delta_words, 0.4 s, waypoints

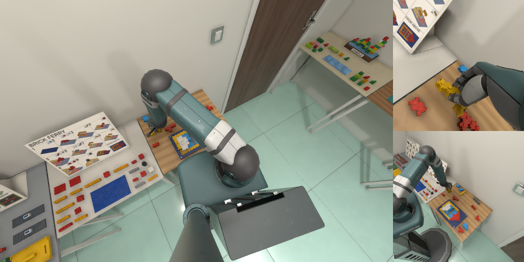R -290 894 420, -3 99 -12, -67 7 74, 17, tips 16 30 125, 22 62 127, 4 61 127. Base. Camera 994, 0 91 42, 100 0 0

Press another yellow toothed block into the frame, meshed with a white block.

R right 43 up 72 near 29 tipaway 3 ccw 34 tipright 22 close 15t500512497i500494499m501494498 B500500500
